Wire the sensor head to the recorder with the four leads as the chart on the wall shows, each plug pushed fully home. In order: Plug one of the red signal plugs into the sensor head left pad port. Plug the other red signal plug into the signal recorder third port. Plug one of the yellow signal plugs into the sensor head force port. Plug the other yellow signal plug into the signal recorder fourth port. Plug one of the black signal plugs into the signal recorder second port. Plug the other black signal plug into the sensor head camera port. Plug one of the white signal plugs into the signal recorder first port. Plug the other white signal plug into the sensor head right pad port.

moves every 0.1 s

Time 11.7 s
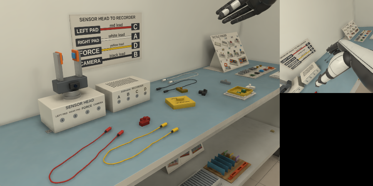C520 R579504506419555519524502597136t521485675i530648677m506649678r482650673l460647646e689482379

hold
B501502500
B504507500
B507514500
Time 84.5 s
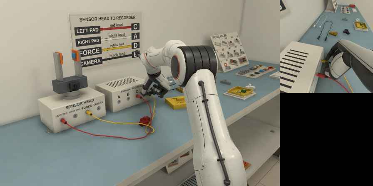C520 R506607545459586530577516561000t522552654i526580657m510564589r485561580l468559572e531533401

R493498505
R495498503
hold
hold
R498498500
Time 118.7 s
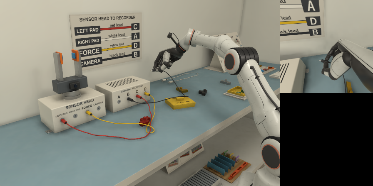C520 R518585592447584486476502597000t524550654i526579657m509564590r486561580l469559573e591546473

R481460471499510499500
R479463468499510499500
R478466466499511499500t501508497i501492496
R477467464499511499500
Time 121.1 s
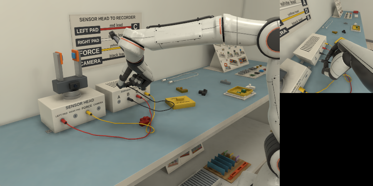C520 R479581494453583529568513572000t524551654i526579656m509564589r486561580l469559573e588517414

R472534474498510500500
R472533478498509500500
R473532483498507500500
R476530491499504501500
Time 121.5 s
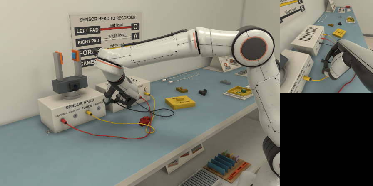C520 R466596486457584534577515562000t524551654i526579656m509564589r486561580l469559573e572523416

R479527498499502501500
R484522504
R489517507
R493512508
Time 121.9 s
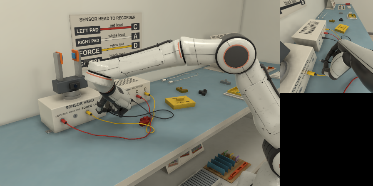C520 R459605487457584534578515561000t524551654i526579656m509564589r486561580l469559573e562528418

R495509507t502508497r499500499l500501499
R498504504t502506498i501494498m500500499
Rt502503499i501497499
Rm500500501l501499501
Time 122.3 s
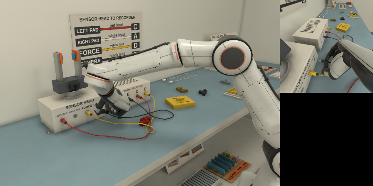C520 R458607489457583534578516561000t525551655i526579657m509564589r485561579l469560572e561529419

Rm500499502r500500501
R501500501i500496498l501499502
hold
hold
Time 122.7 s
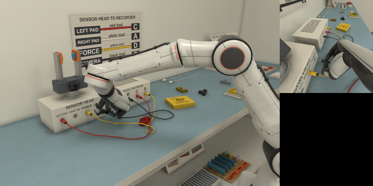C520 R458607489457583534578516561000t525550655i526579657m509563591r485561581l469559574e561529419

hold
R499499502500502500500
R496499505500503500500
R494500507500503500500
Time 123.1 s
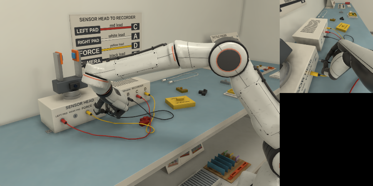C520 R457607491458584535579516559000t525550655i526579657m509563591r485561581l469559574e559531419

R495499507m500500501
R496500505500501500500t501504498
R497499504
R498499504
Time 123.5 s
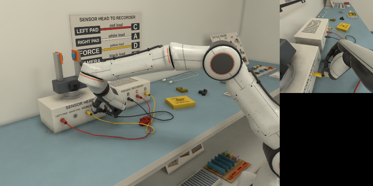C520 R455607493459584536580515557000t525551654i526579657m509563591r485561581l469559574e555534421

R499499503
R499498502
hold
R501499501
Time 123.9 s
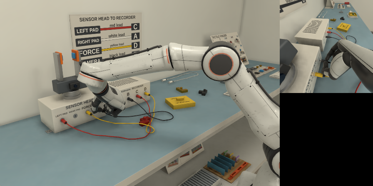C520 R454607493458584536580516558000t525551654i526579657m509563591r485561581l469559574e555534421

hold
hold
hold
hold
R500499501t500506498i501493496m500500501r500499501l501500501
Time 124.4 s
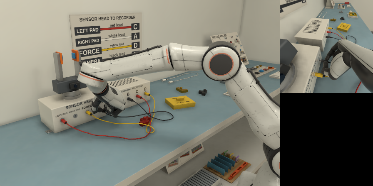C520 R454607493458584536580516558000t525551654i526579657m509563591r485561581l469559574e555534421

Rt501510496i502490494
R500499502500499500500t502513495i503487493m500500499r500500499l501500500
R500499503500498500500t502515493i503485492m500501498r500501498l500500499
R499499503500498501500t502517492i503483490
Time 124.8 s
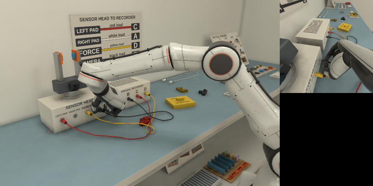C520 R454607494458584535580515559000t525551654i527579657m509563591r486560581l469559574e555534421

R498498504500498501500t503519490i503481488l500501499
R497498504500498500500t503521489i503479487m500500499r500501499
R496497504500497500500t504522488i500477485
R497499505
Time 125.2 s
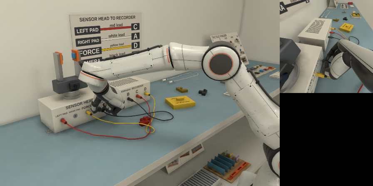C520 R452607495457584534577516561000t522552654i526579657m509564589r486561580l469560573e555534422

R497499506i505477485
R495499506
R495499507
R496499505
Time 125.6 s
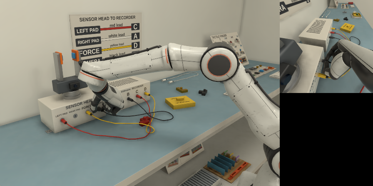C520 R452607496457584533578516561000t522552654i526579657m509564589r486561580l469560573e554535422

hold
hold
R499499501
R502499498
R503499497
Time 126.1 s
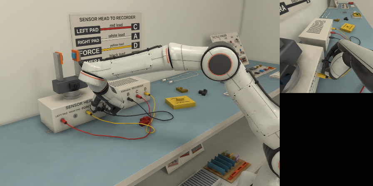C520 R452607496456583534577516562000t523552654i526579657m509564589r486561580l469560573e555534422

R503499497
hold
hold
R503499498
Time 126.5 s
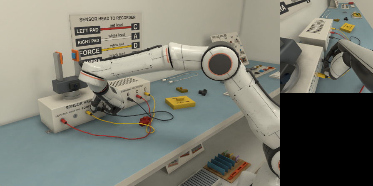C520 R452607496456583534577516562000t523552654i526579657m509564589r486561580l469560573e555534422

R502499499
Rt503522487
R501498500t502512494i502488493
Rt501500500i500499500
Rt500499500i500501500
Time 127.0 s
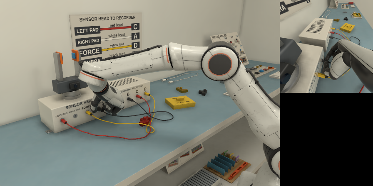C520 R452607496456584533577516562000t523552654i526579657m509564589r486561580l469560573e555534422

Rt500498500i500502500
Rt500497500i500502500
Rt500497500i500503500
R501500500t500496500i499506499m500499506r500497504l501497503
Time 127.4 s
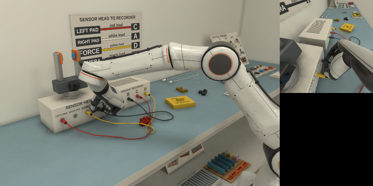C520 R452607496456583533577516562003t523549655i526582658m509564589r486561580l469560573e555534422

Rt501498500i499506499m500499508r500498504l500498504
Ri499503499m500499508r500497509l501497508
Rm499500508r500499507l501500505
Ri500499500m499499508r500500505l501500503
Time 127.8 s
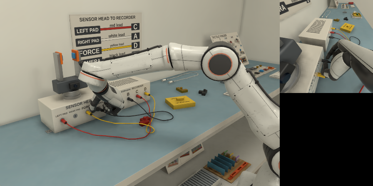C520 R452607496456583534577516562007t524547655i525587657m509563597r486558587l469556579e555534422

Rm500498505r500500503l500500502
Rm500500503r500500503l500500502
Rm500501502l500500502
Ri500499500r500500502l501500502
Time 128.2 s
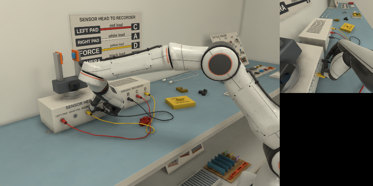C520 R452607496456583534577516562006t524547655i525587657m509561604r486558592l469557582e555534422

R504494497r500499502
R508486492
R512480489500498500500l500499501
R513478488500495500500
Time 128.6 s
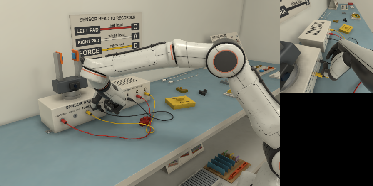C520 R454602493456583533576516563006t524547655i525587657m509562605r486557594l470556584e559531420

R513479488500490500500
R513480489500485500500
R512481490500484500500
R511482491499486500500
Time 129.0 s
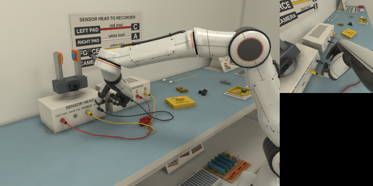C520 R459594487450583524563516576006t524547655i525587657m509562605r486557594l469555584e572523417

R508487494499491500500
R505494498500496500500
hold
R501499500
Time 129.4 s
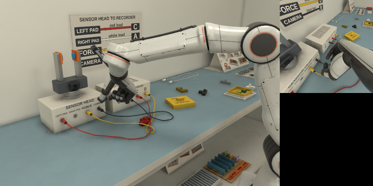C520 R461591485448583519555516582006t524547655i525587657m509562605r486557594l469555584e578520415

hold
B499496500
B495484500
B490469500
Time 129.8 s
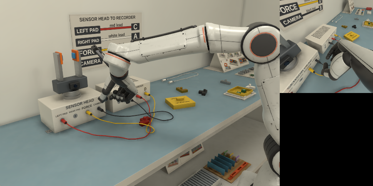C520 R463591487448583520556515582006t524547655i525586657m509562605r486557594l469555584e580520417

B487458499
B486453499
B486455500
B488463500
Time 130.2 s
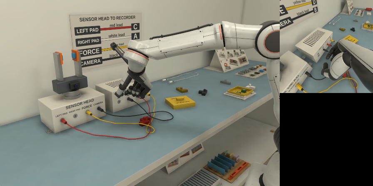C520 R479591501448583519556516582006t524547655i525586657m509562605r486557594l469555584e595520430

B493477500
hold
hold
hold
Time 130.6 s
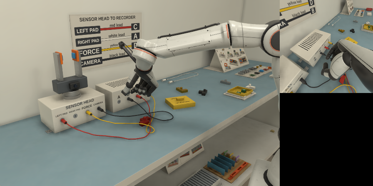C520 R483591505448583519555516582006t524547655i525586657m509562605r486557594l469555584e600520434

hold
hold
hold
hold
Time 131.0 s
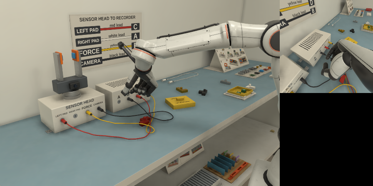C520 R483591505448583519556516582006t524547655i525586657m509562605r486557594l469555584e600520434

R507499509t500496500i499504500
R512499520t500494500i499505500
R518499529t500495500
R523500534
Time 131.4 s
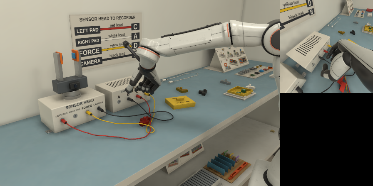C520 R489591514448583519556516582014t524542655i524591657m509562605r486557594l469555584e602520436

R527500538
R530500541
R533499541
R534499539
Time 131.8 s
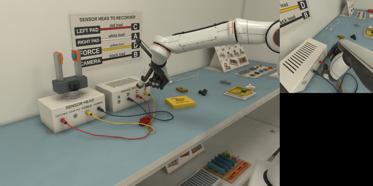C520 R501591532448583519555516582014t524542655i524591657m509562605r486557594l469555584e607518439

R534500538
R534500538
R535500538501499500500
R535501539501496499500
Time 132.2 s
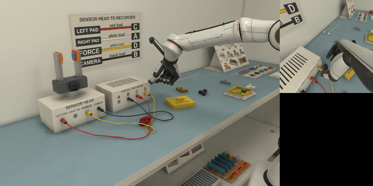C520 R516592549448583518553516583014t524542655i524591657m509562605r486557594l469555584e612518441

R535500539502492499500
R534500538503488499500
R535499538503486499500
R534500538503486499500
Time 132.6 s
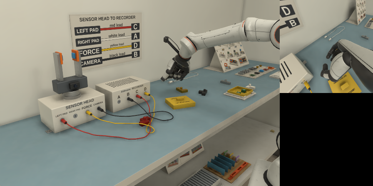C520 R530592566446584510537513592014t524542655i524591657m509562605r486557594l469555584e616518445

R533500538503487500500
R532500537504488500500
R528499539504488500500
R523500541503487500500
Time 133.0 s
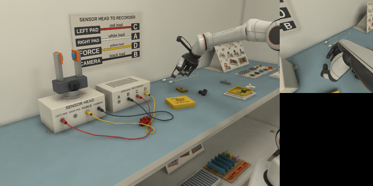C520 R542593581446584503520509598014t524542655i524591657m509562605r486557594l469555584e618520453

R517500545503486500500
R511500547503487501500
R505501549504487501500
R500503547504487501500
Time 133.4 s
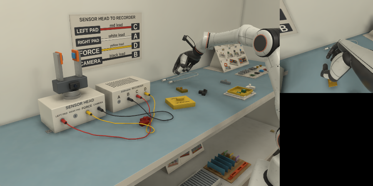C520 R547593604447584494496505600014t524542655i524591657m509562605r486557594l469555584e616529473

R498505543503488501500
R499511538503489502500
R501515534503490502500
R504520529502493502500
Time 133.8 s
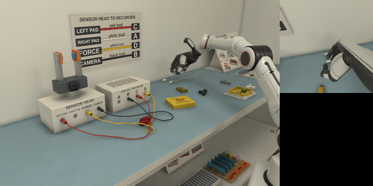C520 R548599620448585487479502598014t524542655i524591657m509562605r486557594l469555584e615548493

R506522522502495502500
R505520515
R503515510
R502508505
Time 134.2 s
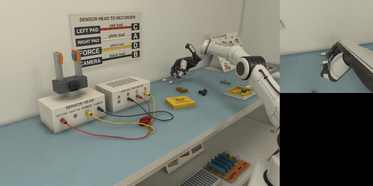C520 R550607626448584486476501597014t524542655i524591657m509562605r486557594l469555584e616560502

hold
hold
hold
hold
hold
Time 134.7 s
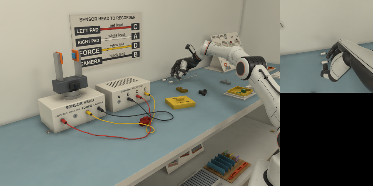C520 R550608627447584487476500597014t524542655i524591657m509562605r486557594l469555584e616561502

R500499498
R499499497
hold
hold
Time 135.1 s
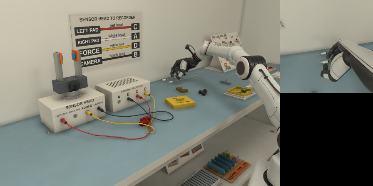C520 R549608626447584487476500597014t524542655i524591657m509562605r486557594l469555584e616560502

R501498499
hold
R499500500
R496505504
R493511507500501500500
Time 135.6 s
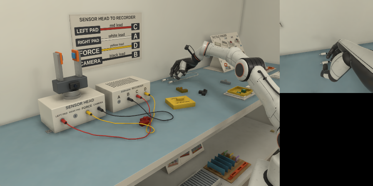C520 R548609628447584487476500597014t524542655i524591657m509562605r486557594l469555584e615562503

R493516507500502501500
R494516505501502501500
R497515503
R498512501
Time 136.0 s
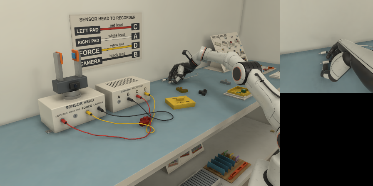C520 R546617630447584488478500598014t524542655i524591657m509562605r486557594l469555584e614567505

R500508500
R500505499
R500504499i500501500
hold
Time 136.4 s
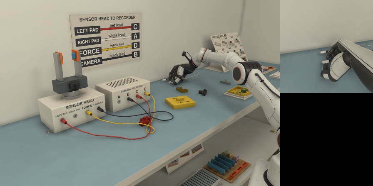C520 R546618631447584489479499598014t524541654i525591656m509562605r486557594l469555584e614567505

R500503499499500500500
Rr500501500
hold
Ri499502500
R500500499
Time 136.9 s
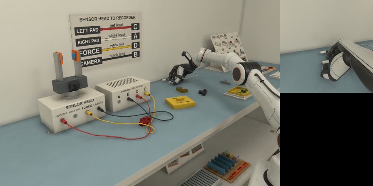C520 R546618631447584489479500598015t525541654i524592656m509562605r486557593l469555584e613568505

R500499499t500505500i500496500
hold
hold
R501499498t500503500i501495500
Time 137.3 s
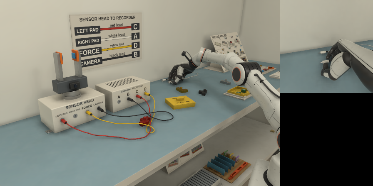C520 R546618631447584489479500598008t525546654i525588656m509562605r486557593l469555584e613568505

Ri501495500
hold
Rt500503500i500495500
Rt500503500i499500500
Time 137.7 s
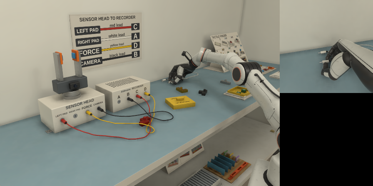C520 R546618631447584489479500598004t524548655i526583657m509562605r486557593l469555584e613568505

Rt500499500i500499500
Rt501503498i501496498m500500499r500500499l501500499
Rt500506497i501492497m500499495r500500496l501501496
Rt501508497i501491496
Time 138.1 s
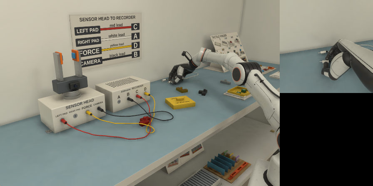C520 R546618631447584488479500598000t525550654i526581656m509562602r486557591l470556582e613568505

Rm500500495r500500496l501501496
Rt501507497i501493497m500500495r500500496l501501497
Rr500500496l501501497
Rm500500496r500501496l500501497
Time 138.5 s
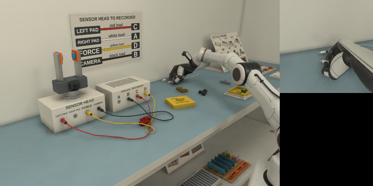C520 R546618631447584488479500598000t525551654i526580655m509561597r486557586l470557578e614568505

Rt500507497m500500496r500501496l500501497
Rm500500496r500501496l500501497
Rm500500496r499501496l500501497
hold
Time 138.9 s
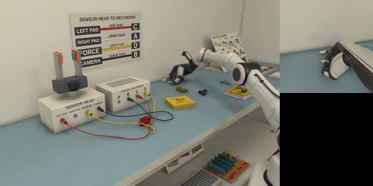C520 R546618631447584488479500598000t525551654i526580655m509562592r486558582l469559574e614568505

Ri501493497m500501497r499502498l500501498
R500498498
R501493496m500502498r500502498
R504485493t500506498i501494498r500502499
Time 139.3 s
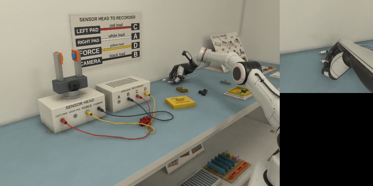C520 R546618630447584488479500598000t525551654i526579655m509563589r486560580l469560572e614567505

R507475488t500504499i501497499
R510469483500501500500t500503499m500500501
R512466477500502499500
R513466471500504499500t500504498i500496498
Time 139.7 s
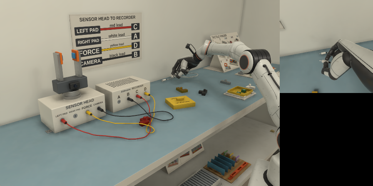C520 R551604622446584490481500598000t525551654i527579656m509564589r486561580l469560572e616552497

R514466466500506500500t500505498i500495498
R514467463500508499500t501506497i501494497
R512470461499510499500t500507497i501493497
R510470458499510499500
